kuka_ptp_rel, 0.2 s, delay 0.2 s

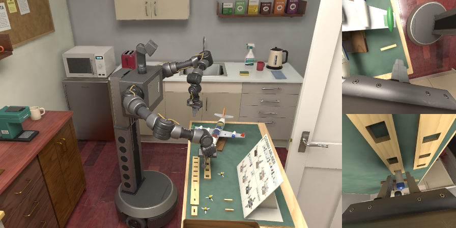R joints 85 40 -105 70 -54 42 26, 573 -252 52, -14 66 -74, -98 -21 0, 36. L joints 110 16 -110 128 -68 6 93, 398 121 134, 0 0 -100, -96 29 0, 0. Torso joints 745. Base. Camera 821 -1629 1080, -29 84 -46, 95 32 -2

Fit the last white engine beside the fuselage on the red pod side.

R: PTP_REL {A1 -0.10, A2 -0.12, A3 0.00, A4 -0.08, A5 0.09, A6 -0.06, A7 0.04}
L: PTP_REL {A1 -0.01, A2 0.05, A3 -0.02, A4 -0.01, A5 0.01, A6 -0.01, A7 -0.06}
